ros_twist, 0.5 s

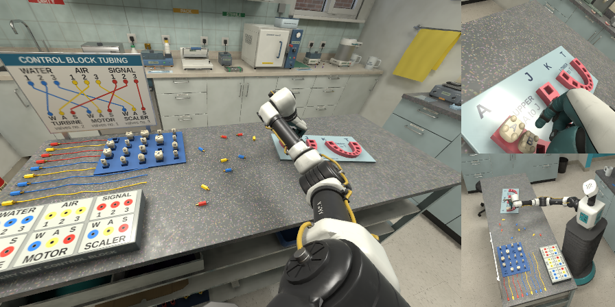R 355 -747 951, 7 -4 -100, -45 -89 0, 26, tips 15 19 124, 15 75 125, 7 44 68, -10 41 60, -22 40 54. Base. Head -46 35. Camera 97 -70 1385, 51 -58 -63, -71 -70 6

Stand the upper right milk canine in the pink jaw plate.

twist: {linear: {x: 0.134, y: 0.122, z: 0.031}, angular: {x: 0.03, y: 0.06, z: 0.43}}
gripper: {position: 0.025}
thumb: {thumb_x: 0.000, thumb_y: 0.000, thumb_z: 0.000}
index: {index_x: 0.000, index_y: 0.000, index_z: 0.000}
middle: {middle_x: 0.000, middle_y: -0.002, middle_z: 0.006}
ring: {ring_x: 0.000, ring_y: 0.000, ring_z: 0.008}
little: {little_x: 0.002, little_y: -0.002, little_z: 0.009}
cmd_vel: {linear: {x: 0.000, y: 0.000}, angular: {z: 0.000}}
head: {pan: 0.00, tilt: 0.00}
